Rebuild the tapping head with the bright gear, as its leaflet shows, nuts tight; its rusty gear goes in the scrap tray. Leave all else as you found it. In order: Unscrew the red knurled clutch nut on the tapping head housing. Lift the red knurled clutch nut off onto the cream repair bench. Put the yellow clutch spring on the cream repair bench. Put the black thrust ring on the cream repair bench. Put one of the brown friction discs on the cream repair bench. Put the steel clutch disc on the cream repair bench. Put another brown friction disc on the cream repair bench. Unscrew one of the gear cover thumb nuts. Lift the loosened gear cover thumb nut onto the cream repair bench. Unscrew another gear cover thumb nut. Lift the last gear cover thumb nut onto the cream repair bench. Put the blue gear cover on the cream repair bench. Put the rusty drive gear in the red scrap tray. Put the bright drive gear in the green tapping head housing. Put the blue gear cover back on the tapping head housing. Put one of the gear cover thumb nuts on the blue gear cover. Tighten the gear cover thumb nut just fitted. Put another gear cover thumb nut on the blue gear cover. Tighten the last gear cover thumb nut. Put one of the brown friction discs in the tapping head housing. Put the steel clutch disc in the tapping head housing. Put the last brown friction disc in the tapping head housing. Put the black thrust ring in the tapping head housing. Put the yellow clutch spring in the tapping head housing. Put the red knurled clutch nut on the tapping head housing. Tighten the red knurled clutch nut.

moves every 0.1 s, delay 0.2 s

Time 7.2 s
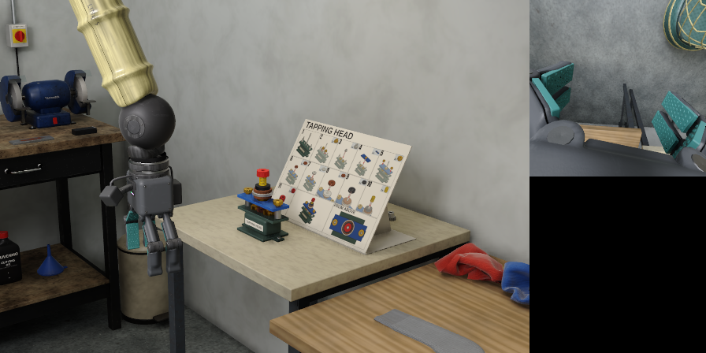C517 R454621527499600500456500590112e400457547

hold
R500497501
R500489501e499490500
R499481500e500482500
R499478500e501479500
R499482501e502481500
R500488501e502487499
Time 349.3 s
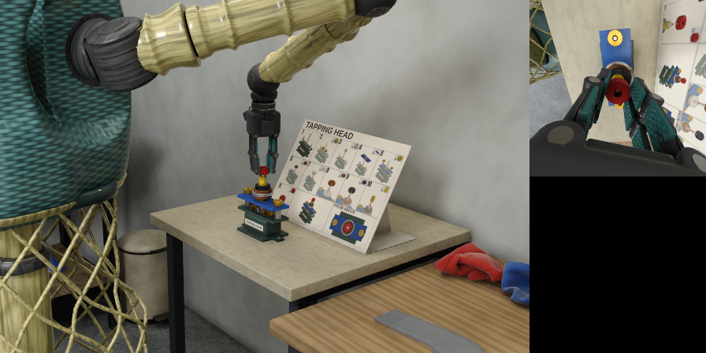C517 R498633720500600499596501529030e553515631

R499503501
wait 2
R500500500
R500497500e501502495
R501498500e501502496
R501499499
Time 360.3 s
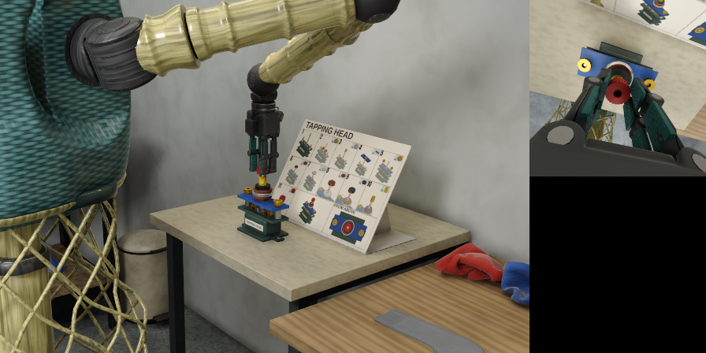C517 R498633720500600500555500416030e554518630

R500501500500552500500e501504498
R500501500500551500500e501506498
R500501500500551500500e501506499
R500501500500551500500e501505499
R500501500500551500500e501505498
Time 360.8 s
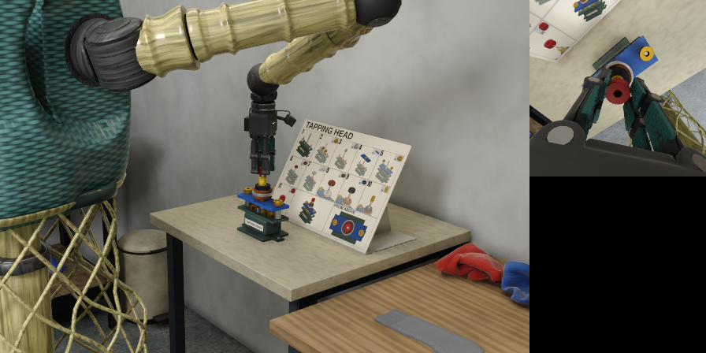C517 R498633720500600500461500408030e555520629

R500501500500551500500
R500501500500551500500e501504498
R500501500500551499500e501506500
R500500500500551500500
R500500500500551500500e501505498
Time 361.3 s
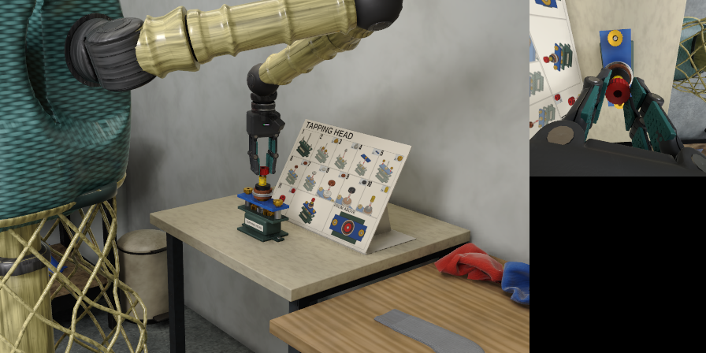C517 R498633720500600500402500480030e555522628

R500500500500551499500
R500500500500550500500e501505498
R500500500500550500500
R500500500500551499500e501505499
R500500500500551500500
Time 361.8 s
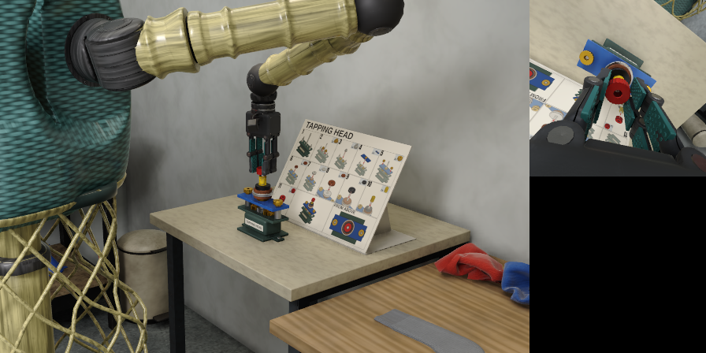C517 R498633720500600500428500569030e555524627

R500500500500551500500e501505498
R500500500500551500500
R500500500500550500500e501506498
R499500500500550500500
R499500500500537500500e501504498
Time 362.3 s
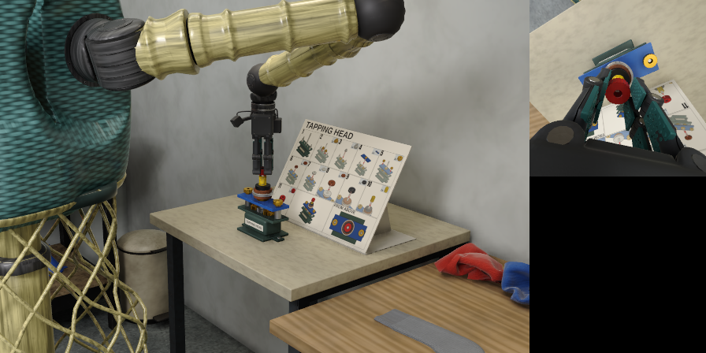C517 R498633720500600500507500600030e556526626

R499500500500516500500
R499500500500504500500
hold
R500500500500500500513
hold
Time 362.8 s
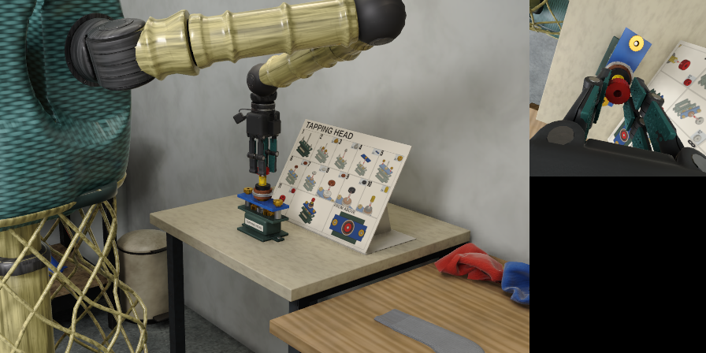C517 R498633720500600500565500576030e556528625

hold
hold
R499500501
R499500501500486500500
R499500500500466500500e499497502
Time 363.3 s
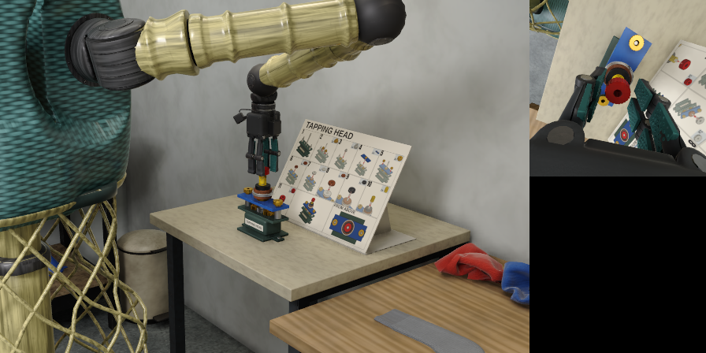C517 R499633720500600500565500576043e556528625

R499499500500454500500
R500500500500451500500e499497502
R500500500500451500500
R500500500500451500500e499497502
R499499500500451500500e499498502
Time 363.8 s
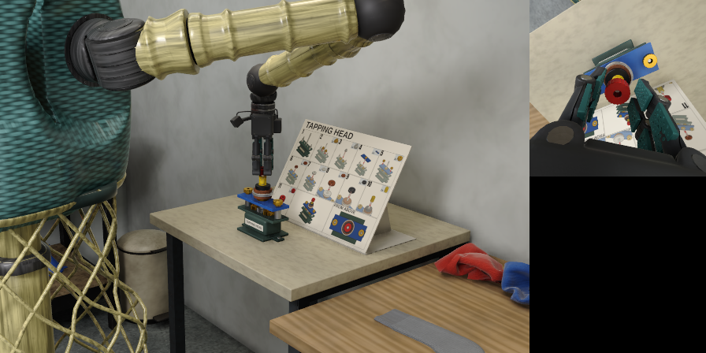C517 R498633720500600500498500600043e556526626

R499500500500451500500
R500500500500451499500e499496502
R500500501500450499500
R499500500499451500500e500497501
R500499500499451500500
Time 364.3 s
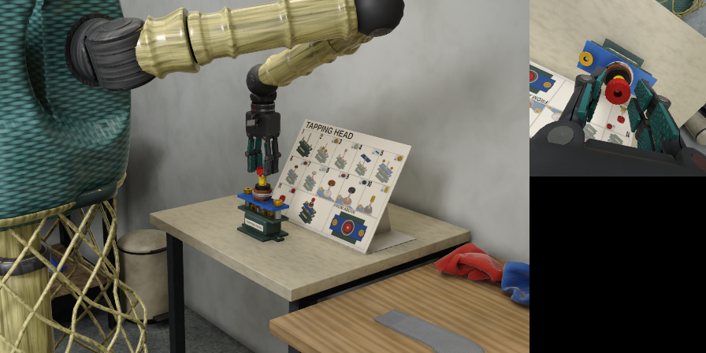C517 R498634720501600500418500557043e555524627

R500500501500451500500e500497500
R499500501500450500500
R499500500500451500500e499496502
R500499500500451500500e499497501
R500500500500451500500e499498501
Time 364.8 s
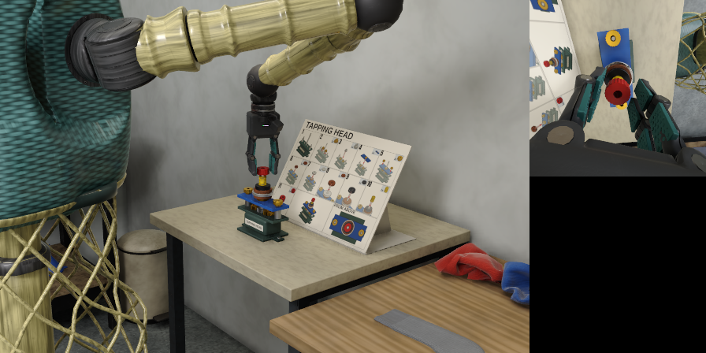C517 R498634720500600500406500467043e555522628

R500500500500451500500
R499500500500450500500e499497502
R499499501500450500500
R500500500500451500500e499497502
R500500500500451500500e499498502
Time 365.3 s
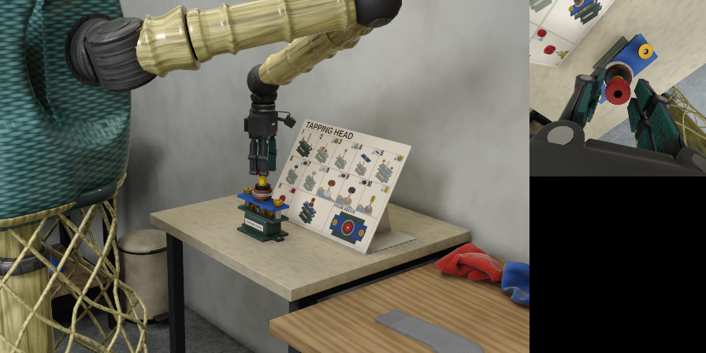C517 R498634720499600500472500404043e555520629

R500500500500451500500e499498502
R500500500500451500500e499497502
R499500500500451500500e499497502
R499499500500451500500e499497502
R499499500500450500500e499497502
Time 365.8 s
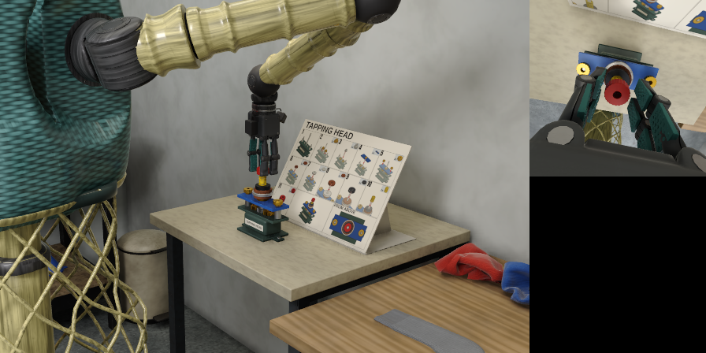C517 R499634720499600500553500415043e554518630

R499500500500450500500
R500500500500451500500e498497503
R500500501500457500500
R500500500500476500500
hold
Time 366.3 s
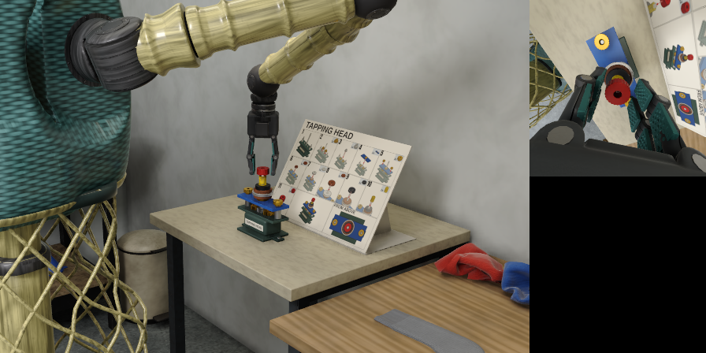C517 R498634720499600500600501502043e553516631

hold
R499500501500500500460
R499500501500500500460
R499500500500500500460
Re501503498
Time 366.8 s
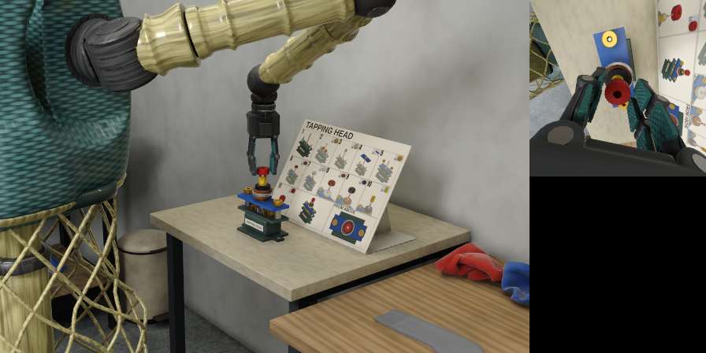C517 R498634720500600500599500516033e553515632

R500499500500506500500
R500500500500525500500e501503498
R500500500500542500500e501504498
R499500500500549500500e501504498
R499500500500550500500e501503498
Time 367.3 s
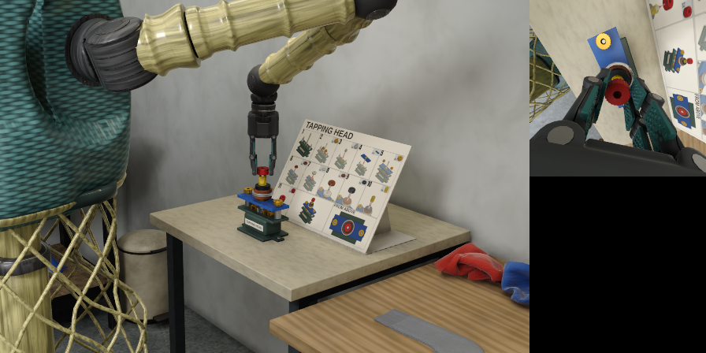C517 R498634720499600500600501490031e553516631

R499500500500549500500e501503498
R499500500500549500500e501504499
R499500500500550500500e501504498
R499500500500549500500e501504498
R499500500500549500500e501504498
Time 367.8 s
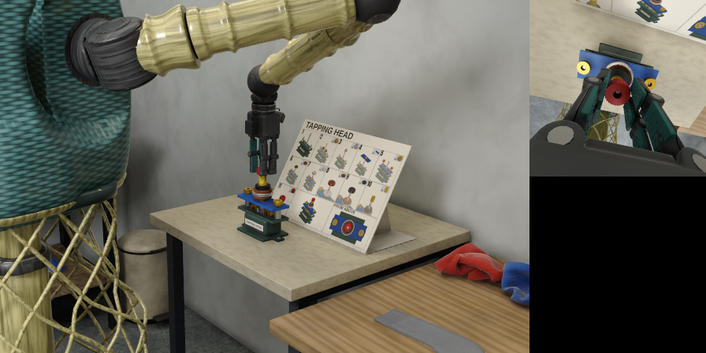C517 R499634720499600500550500413031e554518630

R499500500500550500500e501504498
R499500500500550500500
R499500501500549500500e501504499
R499500501500549500500
R499500501500549500500e502505497
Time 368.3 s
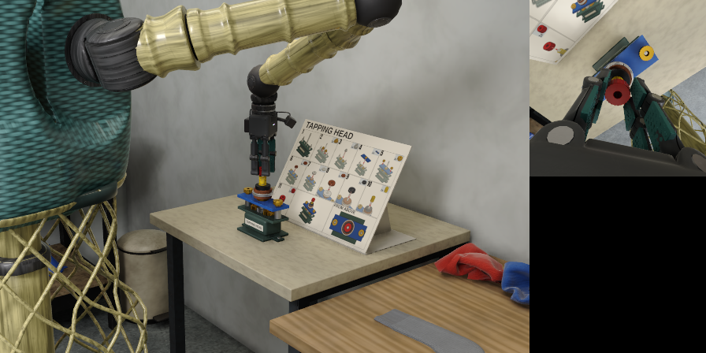C517 R499634720500600500459500409031e554519629

R499500501500550500500
R499500501500550500500e501505499
R499500501500549500500e502506497
R500500501500549500500
R500500501500549500500e501504498
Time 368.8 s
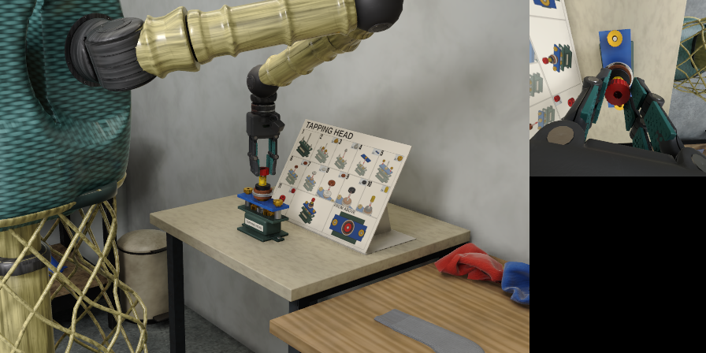C517 R498634720500600500404500471031e555522628

R500500501500550499500e502507497
R500500501500550500500
R500500501500549500500e501504498
R500500501500549499500
R500500501500550499500e502505497
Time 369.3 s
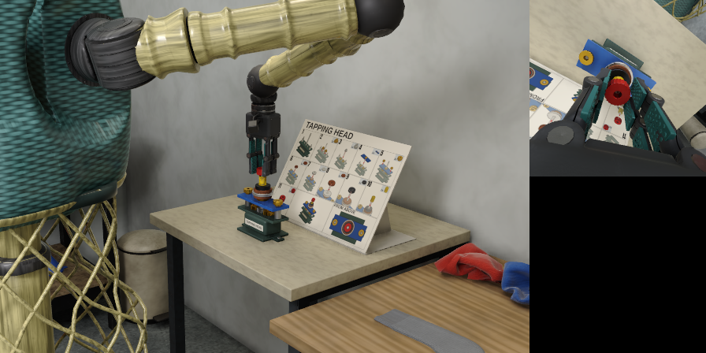C517 R498634720500600500427500568031e556525627

R500500500500550500500
R500500500500549500500e501504498
R500500500500549499500e501505499
R500500500500550500500
R500500500500548500500e501504497
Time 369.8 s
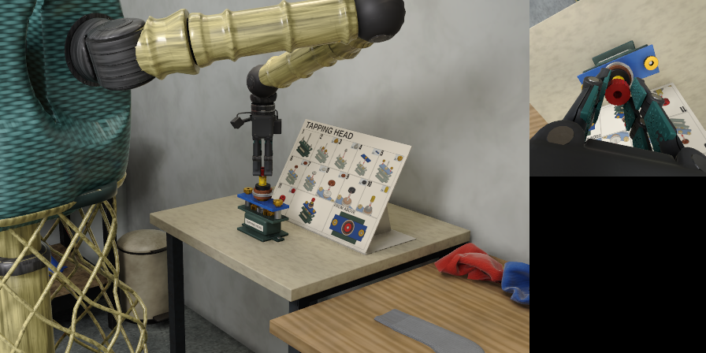C517 R498634720500600500512500599031e556527627

R500500500500532500500
R500500500500513500500
hold
hold
hold
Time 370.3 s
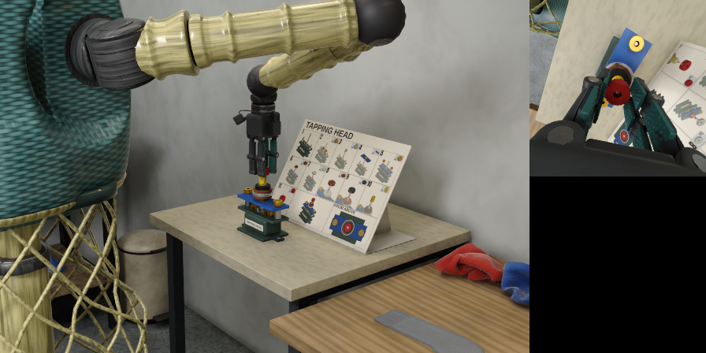C517 R498634720500600500565500576031e556529626

hold
R500500500500500500512
hold
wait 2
R499499500500492499500
R499499500500472499500e499498503
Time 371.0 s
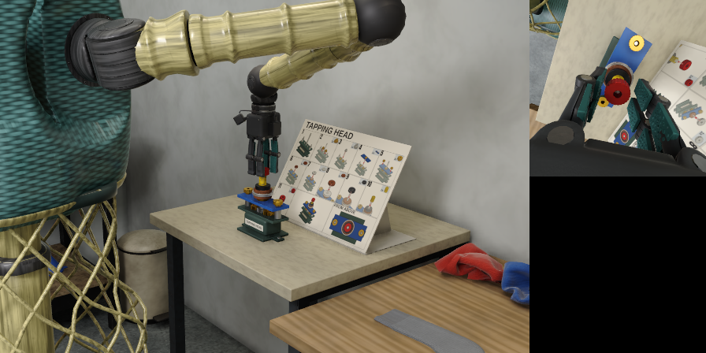C517 R499634720500600500565500576043e556529625

R499499501500457500500
R500500501500452500500e500497500
R500500500500451500500
R499500500499450500500e500496502
R499499500499450500500
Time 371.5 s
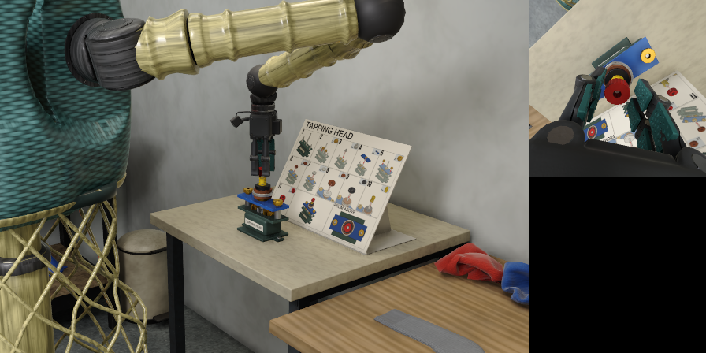C517 R499634720500600500514500599043e556527626

R500500500500451500500e499496501
R500500500500451500500e499497501
R499500500500451500500e499497502
R499499501500451500500
R500500501500451500500e499496502
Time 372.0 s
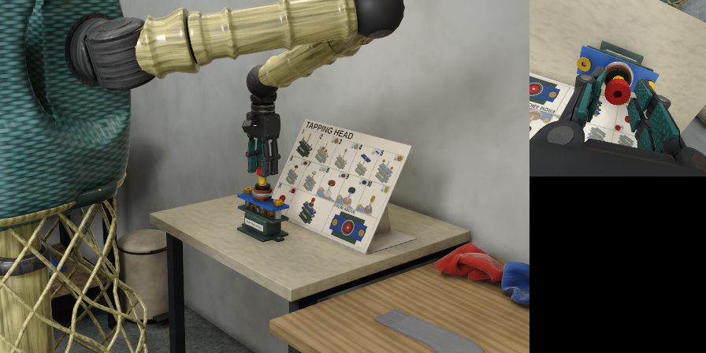C517 R498634720500600500428500569043e556525627

R500500500500451500500e499498501
R499500500500450500500e499497502
R499499500500450500500e499496502
R500499500500451500500
R500500500500451499500e499496502
